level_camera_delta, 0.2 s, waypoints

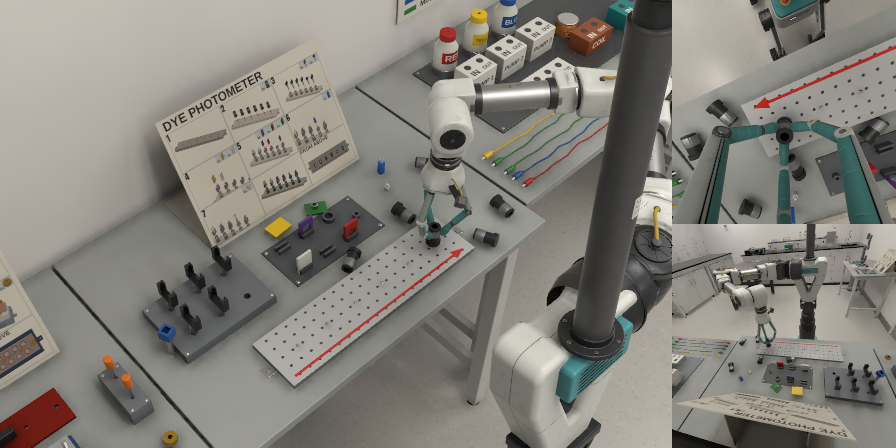R 200 1340 1180, -1 100 2, -98 -1 19, 19, tips 0 -14 199, 14 9 199, -15 9 199. Base. Camera 1406, 0 75 67, 100 0 0

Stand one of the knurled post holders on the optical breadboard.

R500505499500500500485t499512496i484492494m518490492
